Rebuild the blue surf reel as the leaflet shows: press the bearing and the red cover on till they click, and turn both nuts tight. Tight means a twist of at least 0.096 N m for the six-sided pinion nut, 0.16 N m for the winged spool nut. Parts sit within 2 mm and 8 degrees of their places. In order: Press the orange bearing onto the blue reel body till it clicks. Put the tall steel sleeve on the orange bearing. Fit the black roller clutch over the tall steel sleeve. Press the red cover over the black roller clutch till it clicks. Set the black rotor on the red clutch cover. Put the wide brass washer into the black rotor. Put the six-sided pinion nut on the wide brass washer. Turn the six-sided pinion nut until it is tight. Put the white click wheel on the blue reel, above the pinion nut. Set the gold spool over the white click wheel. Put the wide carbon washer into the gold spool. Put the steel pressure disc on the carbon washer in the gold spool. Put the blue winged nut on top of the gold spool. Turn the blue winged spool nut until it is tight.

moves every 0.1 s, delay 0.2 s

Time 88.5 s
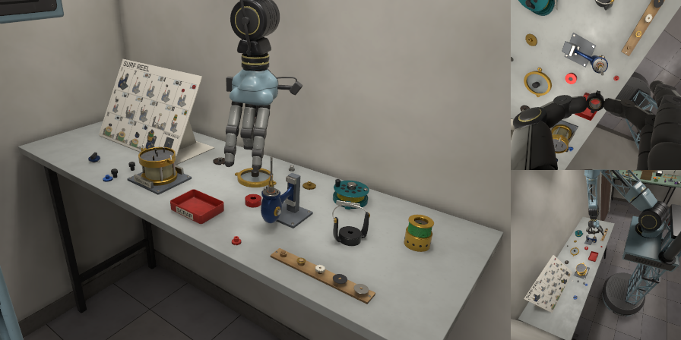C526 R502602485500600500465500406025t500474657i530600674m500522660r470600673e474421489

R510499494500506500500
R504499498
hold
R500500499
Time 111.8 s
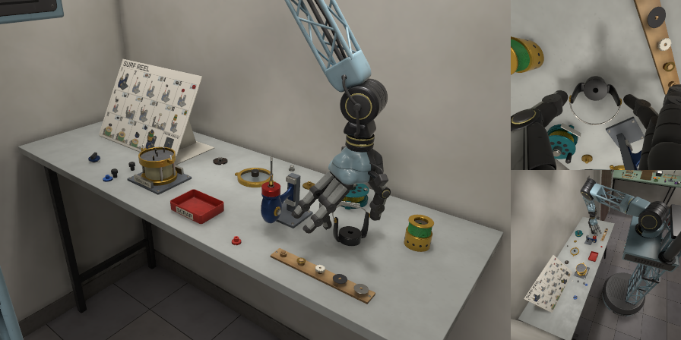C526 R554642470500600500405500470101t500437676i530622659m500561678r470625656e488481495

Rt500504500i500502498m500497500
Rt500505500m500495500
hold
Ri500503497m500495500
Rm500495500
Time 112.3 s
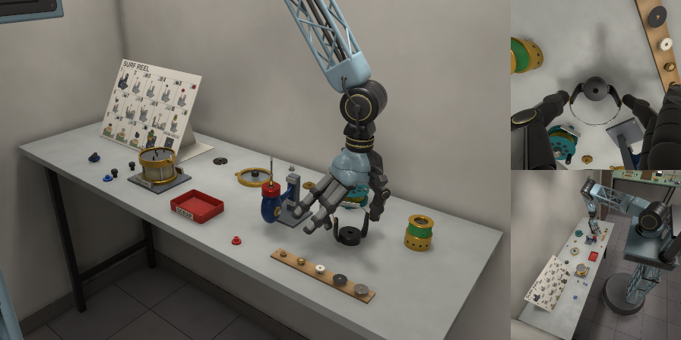C526 R554642470500600500405500470093t500441676i530621660m500557678r470625656e488481495

Rm500495500
Rt500502500m500495500
Rt500503500m500495500
Rt500504500m500495500
Rt500501500m500497500r500499501
Rt500504500i500501499m500493500r500495504
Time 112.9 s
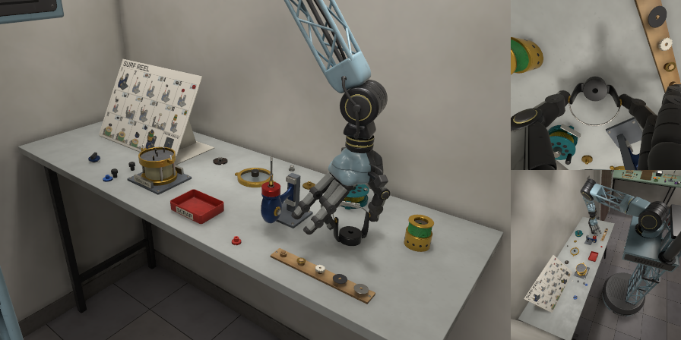C526 R554642470500600500405500470085t500442676i530621661m500551678r470624658e488481495

Rt500507500i500497503m500488499r500493506
Ri500493505r500493506
Rt500509499i500492506m500487498r500492506
Ri500492506r500492506
Ri500492505r500492506
Ri500493504r500492505
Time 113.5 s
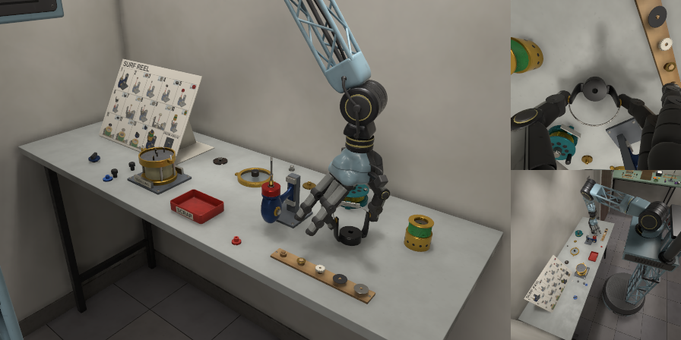C526 R554642470500600500405500470082t500444676i530612667m500549678r470614665e488481495

R500498500t500508500m500487499r500492505
R499492499500499500500i500494503r500492505
R497483499500497500500i500493504r500492505
R492474497500492500500
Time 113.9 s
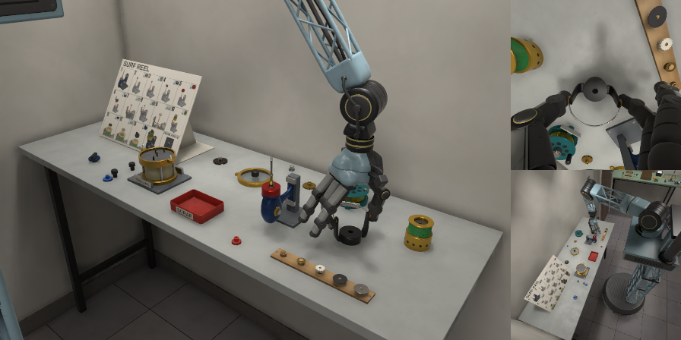C526 R554642470500600500405500470082t500444676i530605671m500550678r470606671e488480495

R487467495500486501500i500494503
R480461492500477501500
R475456491500470501500
R470452492500465501500
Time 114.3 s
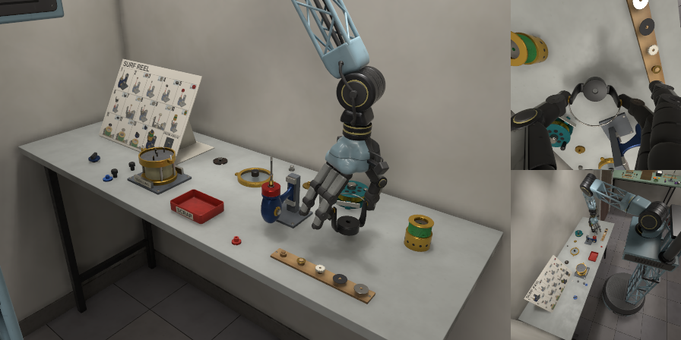C526 R550631469500600500410500457082t500444676i530598675m500550678r470599675e488465494

R468449494500462501500i500498501
R467448498500460501500
R467447500500459501500
R468448504500459501500
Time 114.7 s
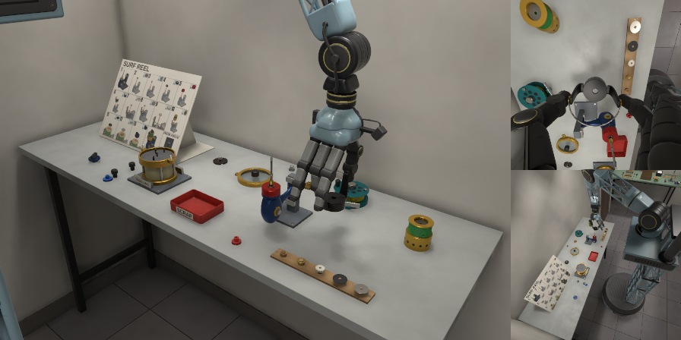C526 R538611466501600500442500419082t500444676i530596676m500549678r470599675e485438486

R470451506500461501500
R472463510500461502500
R472478513500460502500
R472491518500459502500
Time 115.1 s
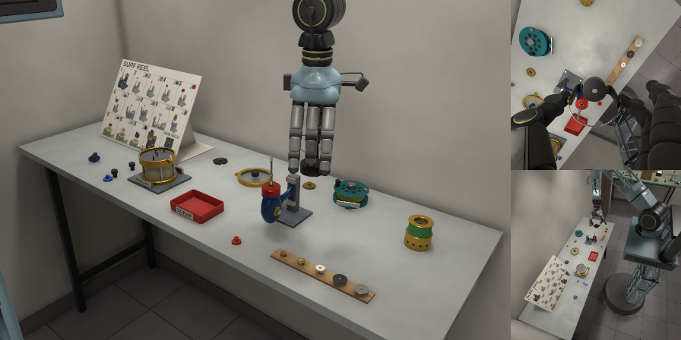C526 R525591467502600500495500400081t500445676i530595677m500549678r470599675e476416479

R472497521500459501500
R476499521500462501500
R479500520500468501500
R485500517500476501500
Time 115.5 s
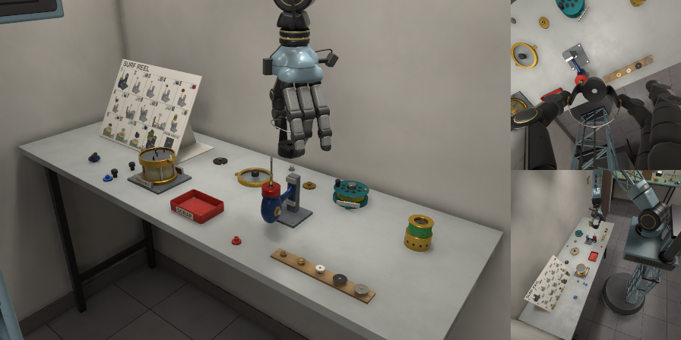C526 R514587475500600500551500414081t500444676i530595677m500549678r470599675e473410477

R489500513501483500500
R493500509501489500500
R496500505500493500500
hold
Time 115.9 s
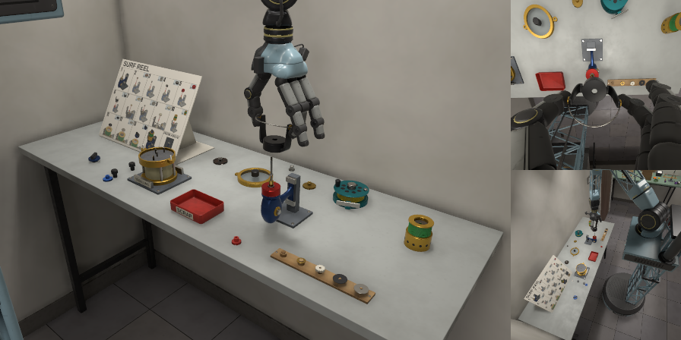C526 R508587481500600500576500434081t500444676i530595677m500549678r470599675e472409478

R499500501500499500500
R500500500
hold
hold
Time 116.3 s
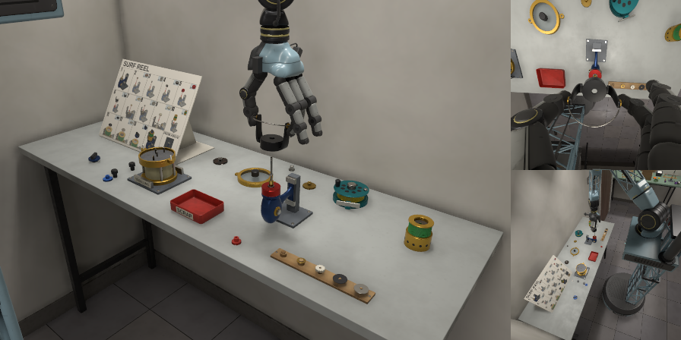C526 R507588482500600500578500438081t500444676i530595677m500549678r470599675e471409478

hold
hold
R499501500
R498507500500499499500
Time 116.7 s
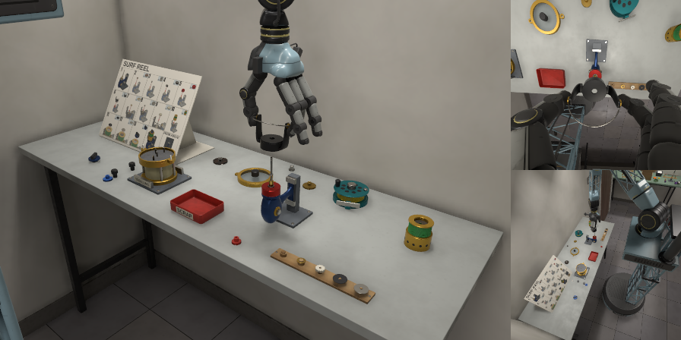C526 R508588482500600500578500438081t500444676i530595677m500549678r470599675e472409478

R498514500500498498500
R498520499501498497500
R499524499501499497500
R499526499
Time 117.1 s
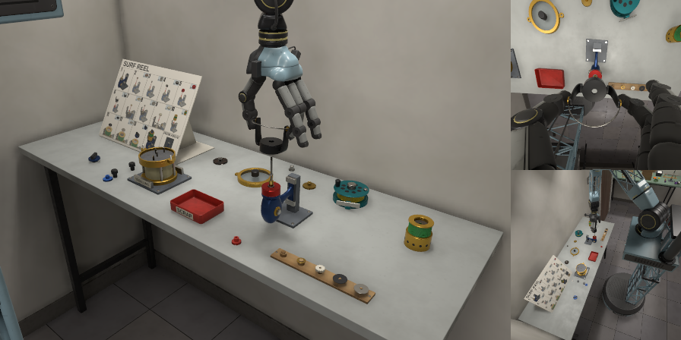C526 R507591482502600500579498439081t500444676i530595677m500549678r470599675e474412478

R499527501
R500523501
R500519500
R499512499
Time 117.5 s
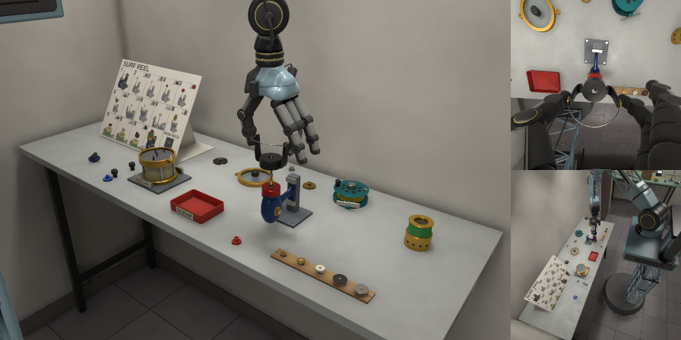C526 R507603482504600500580497440081t500444676i530595677m500549678r470599675e480421477

R499508500
R500503500500500499500
hold
hold
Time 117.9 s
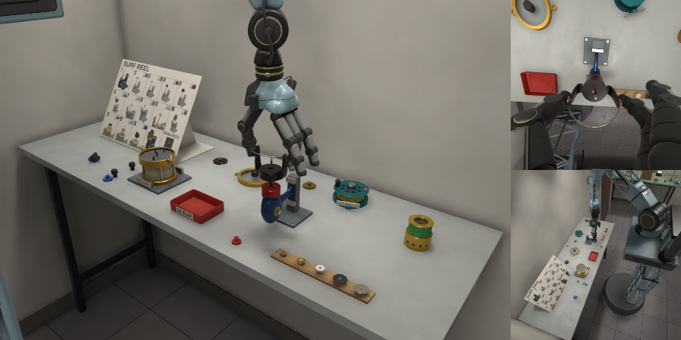C526 R507607482504600501580497440081t500444676i530595677m500549678r470599675e483425477

hold
hold
R501507500
R501515499501500500500
R501521499
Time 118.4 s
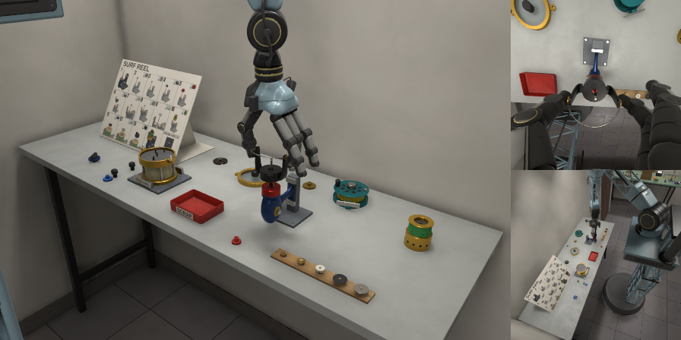C526 R507607482505600501580497440081t500444676i530595677m500549678r470599675e483425477

R501520499501500499500
R499515500
R499508500
R500503500
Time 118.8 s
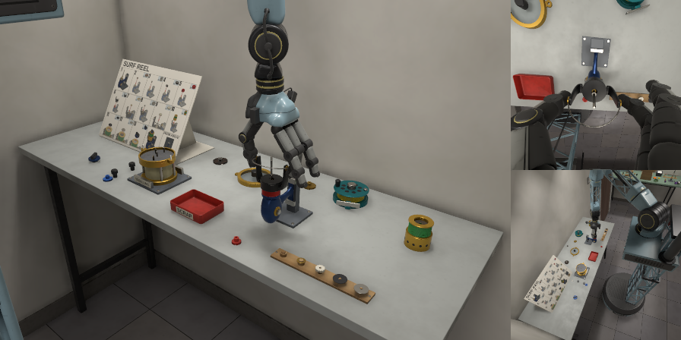C526 R507616482505600502580497440080t500445676i530595677m500548678r470599675e487432475

hold
hold
hold
hold
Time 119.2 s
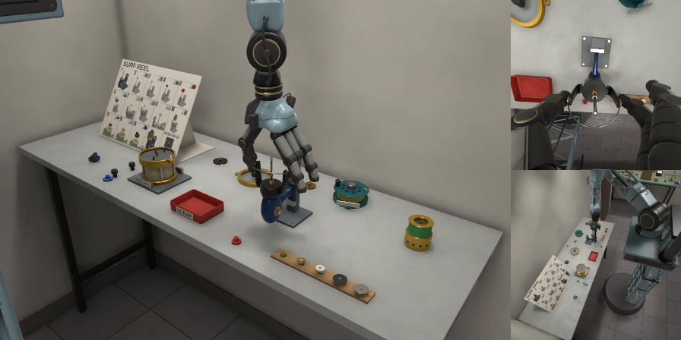C526 R507616482505600502580497440080t500445676i530595677m500548678r470599675e488433475

Rt500504500m500494499
Rt500501500m500500501
Rt500499500m500501500
hold
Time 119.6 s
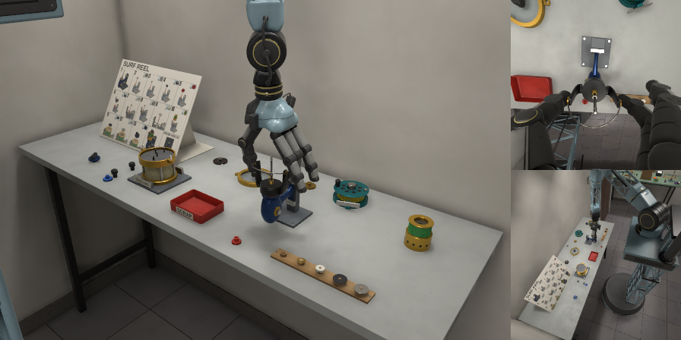C526 R507616482505600502580497439081t500444676i530595677m500549678r470599675e488433475

Rt500498500m500500499
Rm500501500
Rt500498501
hold
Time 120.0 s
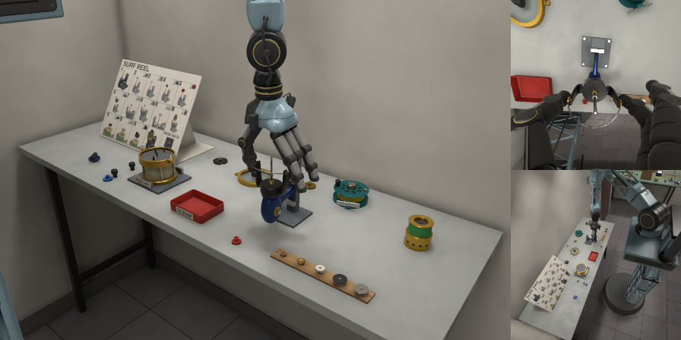C526 R507616482505600502580497439084t500443676i530595677m500551678r470599675e488433475

hold
hold
Rt500502500
R500499500t500486499i500530480m500498500r500526482
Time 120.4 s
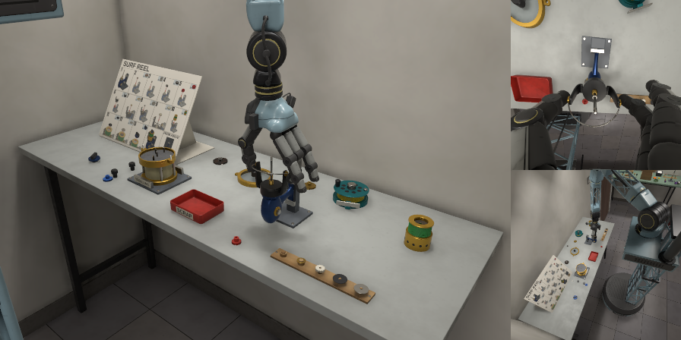C526 R507616482505600502580497439087t500441677i530595677m500552678r470599675e488433475

R500492500t500490499m500495500
R500483499t500495499m500492494
R500471499t500503499m500489489
R499464498t500505499m500496496
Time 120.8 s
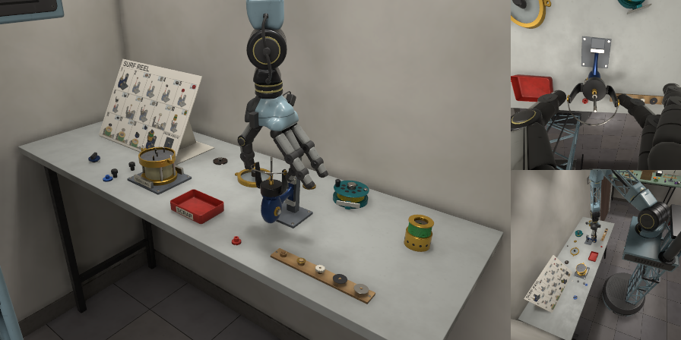C526 R508613482506600502580497439092t500433676i530622659m500548677r470622659e486430474

R498463496500496500500t500508500m500505505
R496470491500491501500t500510500
R494483481499483501500t500511500
R493495473498476501500t500512499
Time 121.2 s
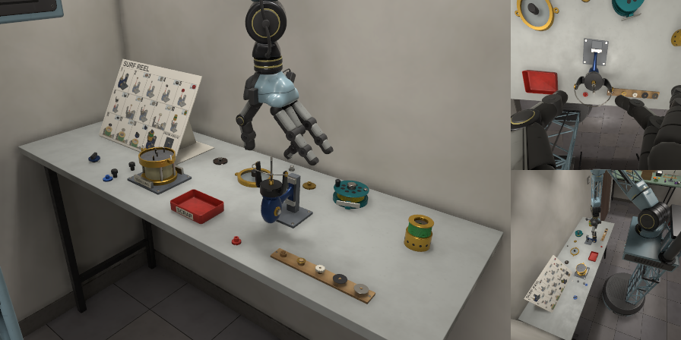C526 R506598479505600502584497446083t500442676i530624657m500548677r470623658e480417472

R495508466498468501500t500512494
R499518462498462501500t500512489
R505533460498458501500t500512485
R511545460499456501500t500511487
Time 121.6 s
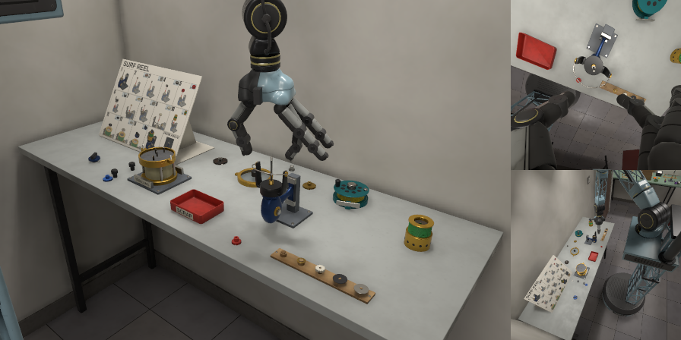C526 R505603465504600501600496491069t500456669i530625657m500548678r470623658e484418461

R518551464499456501500t500509491
R524549468499458500500
R527545475499463500500
R526541481499469500500
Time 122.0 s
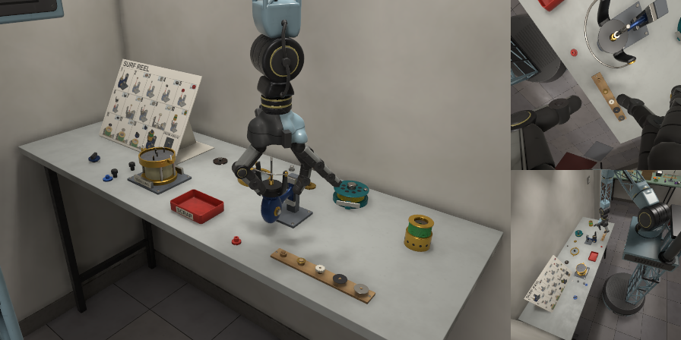C526 R512620452502600501590498544059t500466658i530625657m500548678r470623658e496436448

R522538487499477501500t500501500
R517535491499484500500t500502501
R511529495500491500500
R507522497500494500500t500502501
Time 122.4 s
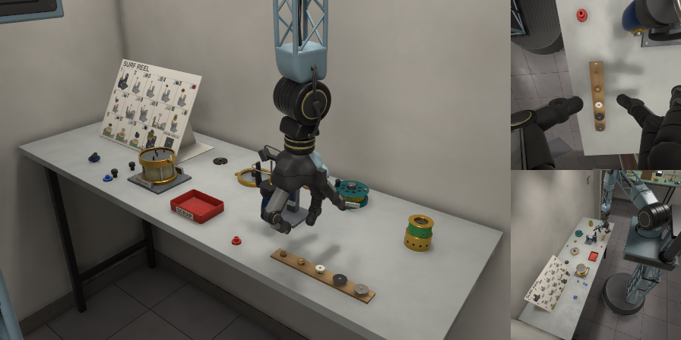C526 R521638446500600500567500574057t500468657i530625657m500548678r470623658e502453440

R504514498
R502508500500498499500
hold
R500500500
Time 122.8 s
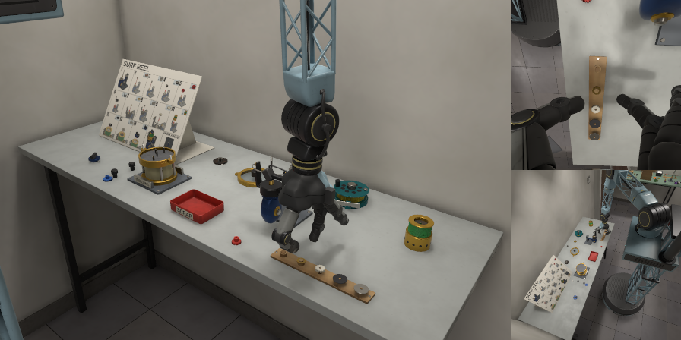C526 R523643445500600500564500577055t500470658i530625657m500548678r470623658e503460439

hold
Rt500493506i500500501m500497500r500501499
Rt500492507i500496504m500492500r500499501
Rt500493501i500499500m500497498r500501499
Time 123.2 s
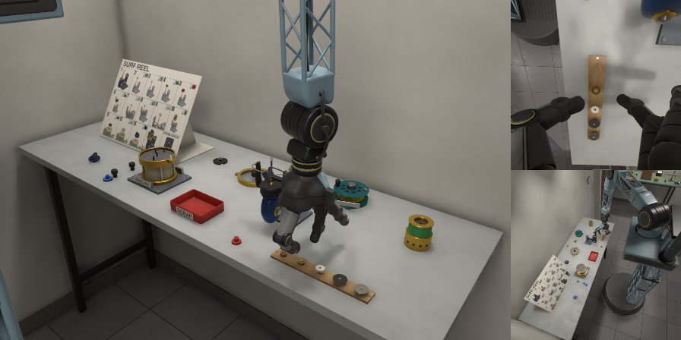C526 R523643445500600500564500577056t500469659i530625657m500548678r470623658e503461439

Rt500500496m500496493
Rt500505495m500495489r500502498
Rt500507496i500504496m500492485
Rt500505498m500491489
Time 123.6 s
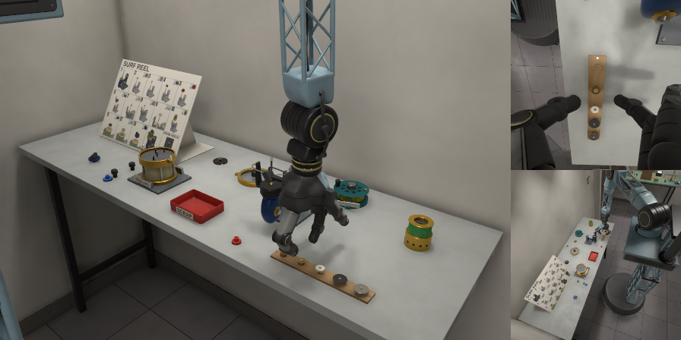C526 R523643445500600500564500577052t500465660i530620661m500540671r470623659e503460439

Rt500502499m500491493
Rt500501500m500490498
Rt500501501m500494499
Rt500503501m500495500
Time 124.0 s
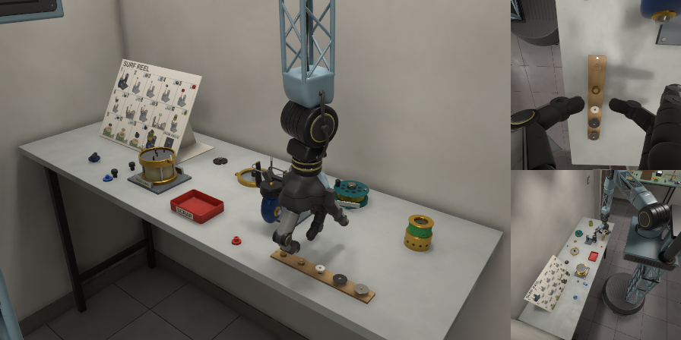C526 R523643445500600500564500577036t500470657i530619662m500529660r470622659e503460439

Rt500505501m500496500
Rt500503500i500505496m500498499r500502498
Rt500499500i500505495m500499500
Rt500501500m500499500
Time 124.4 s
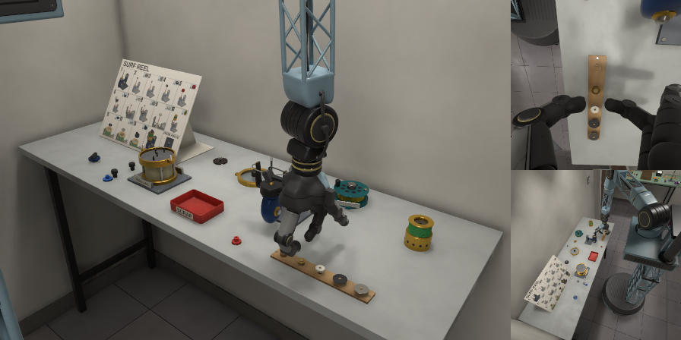C526 R523643445500600500564500577027t500473657i530621661m500523659r470622660e503460439

R500506501t500499500i500503497
R500515501i500504496m500500501
R499523501500500501500t500501500
R499525500t500502500i500504497m500497499r500502498
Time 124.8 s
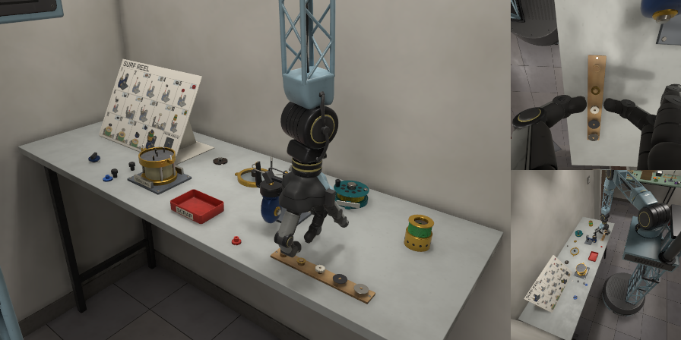C526 R523646445500600500564500577027t500473657i530620661m500523660r470621660e504463439

R500520500i500505495m500499500r500503497
R500513500i500504496m500497499
Rt500501500i500503497m500501500r500505496
R499502500
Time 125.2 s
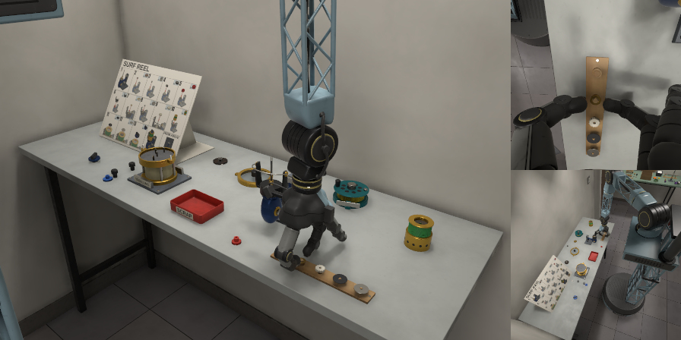C526 R523654445499600500564500577024t500474657i530623658m500522660r470620661e505471439

R500500500
Rm500499500r500501499
Rt500504500m500496500
Rt500505500m500495500
Rm500495500
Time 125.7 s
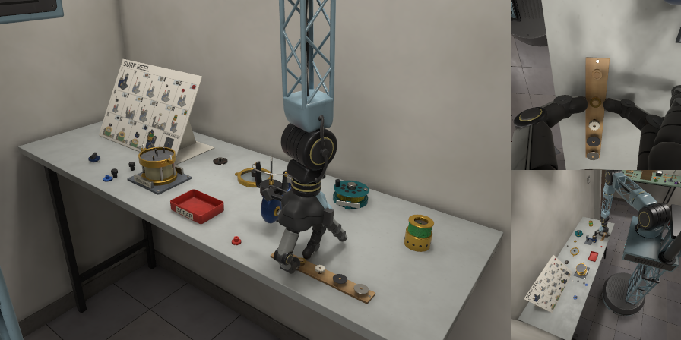C526 R523655445500600500564500577023t500475658i530625657m500521660r470625657e505472439

Rt500504500m500495500
Rt500503500m500495500
Rt500499500m500499500
Rt500500499i500497503m500497498r500497502
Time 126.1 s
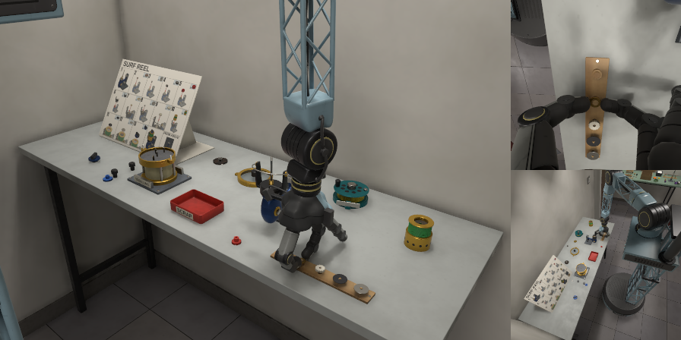C526 R523654445500600500564500577013t500479658i530625657m500516660r470625657e505472439

Ri500493506r500494505
Rt500503499i500493506m500496498r500493506
Ri500492506r500492506
Ri500492506r500492506
Ri500492506r500492505
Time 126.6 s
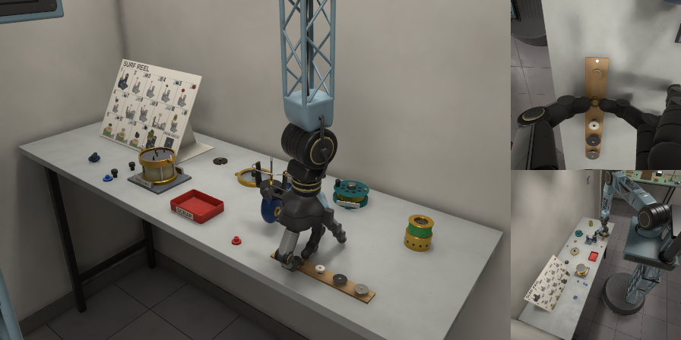C526 R523654445500600500564500577012t500480657i530617663m500515659r470617663e505472439

Ri500492505r500492505
R500499500i500495503m500497500r500493504
R500496500i500497502
R499491500i500498501
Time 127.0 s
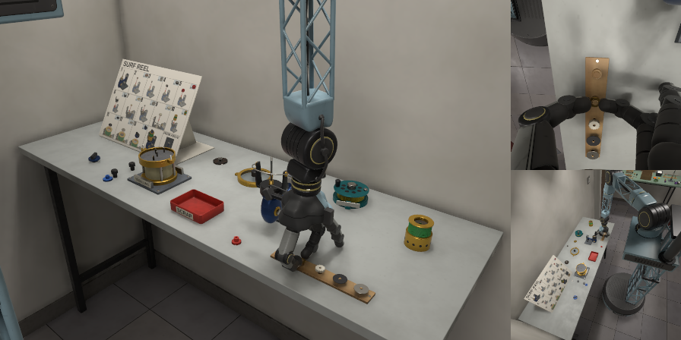C526 R523654445500600500564500577011t500480657i530609669m500514659r470609669e505471439

R499483501t500502500m500496499
R499475502i500498501
R499464505
R496453509500499500500t500503499
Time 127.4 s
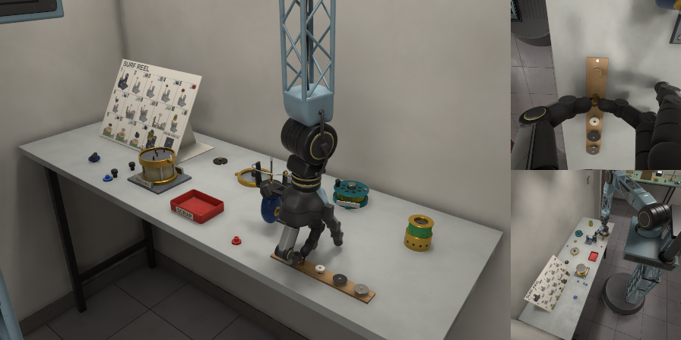C526 R523648446500600500564500577008t500481658i530606671m500513660r470606670e504465440

R494443516500498500500
R491438523500497500500
R488438530500496501500
R486442535500495501500
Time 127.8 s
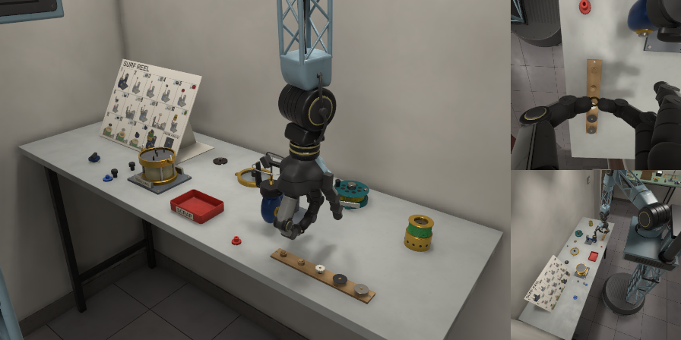C526 R521627451501600500562499579008t500482658i530605671m500513660r470606670e499444443

R483449541500494501500
R481459546499494501500
R481475548499494501500
R483489543500495501500
